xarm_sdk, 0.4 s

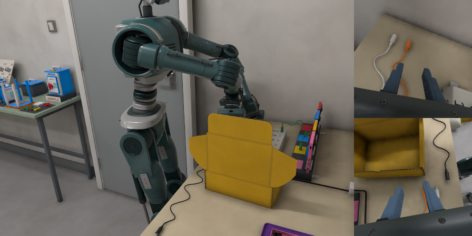R 363 -72 127, -1 -55 -83, -99 13 -8, 38. L 476 252 60, 17 72 -67, 98 -17 7, 37. Base. Camera 405 -1186 676, -21 90 -38, 98 21 -6
right.set_servo_cartesian([363.3, -72.2, 127.0, -174.6, -33.3, -100.6])
right.set_gripper_position(291)
left.set_servo_cartesian([476.2, 252.3, 59.7, 174.2, -47.7, 84.3])
left.set_gripper_position(289)
base.move(0.0, 0.0, 0.0)

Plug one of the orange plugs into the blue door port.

right.set_servo_cartesian([358.1, -56.3, 86.0, -179.0, -33.4, -95.9])
left.set_servo_cartesian([473.8, 326.7, 63.6, 180.7, -45.8, 75.1])
base.move(0.0, 0.2, 0.0)
